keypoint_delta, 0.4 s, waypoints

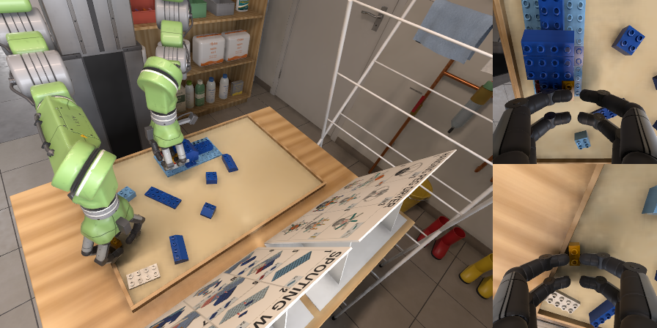R -204 583 272, 0 100 0, 44 0 90, 13, tips 18 -14 130, 18 14 130, -18 14 130, -18 -14 131. L -142 550 512, 0 100 -1, 60 -1 -80, 9, tips 18 14 131, 18 -11 128, -18 -12 130, -18 12 130. Base. Camera 1448, 11 71 69, 99 -15 0

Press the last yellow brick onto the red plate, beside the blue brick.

R500500500498500496502500504t500500500i500500500m500500500r500500500 L500511501501500495496500503t500499500i500497504m500499500r500500500
